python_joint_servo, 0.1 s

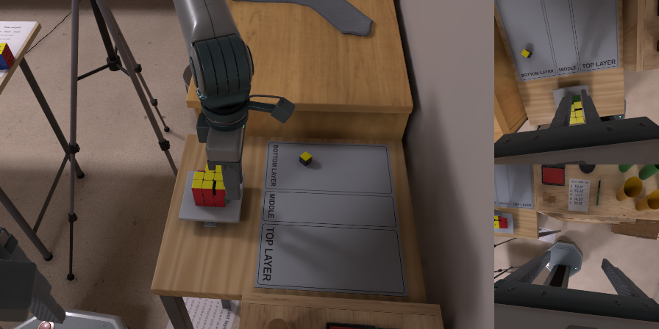R joints 100 36 -78 131 -72 98 -83, 422 -131 1196, 0 0 -100, 0 -100 0, 128. L joints 78 55 -94 118 -103 81 -111, 511 284 948, -1 0 -100, 8 -100 0, 24. Torso joints 815. Base. Camera 648 -197 1603, -14 62 -77, 98 17 -5
right.servo_j([1.750, 0.628, -1.365, 2.289, -1.256, 1.706, -1.444])
right.gripper.move(0.128)
left.servo_j([1.355, 0.953, -1.642, 2.062, -1.797, 1.412, -1.932])
left.gripper.move(0.024)
torso.move(0.815)
base.move(0.000, 0.000, 0.000)

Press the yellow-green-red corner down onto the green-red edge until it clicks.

left.servo_j([1.355, 0.950, -1.642, 2.060, -1.797, 1.413, -1.930])
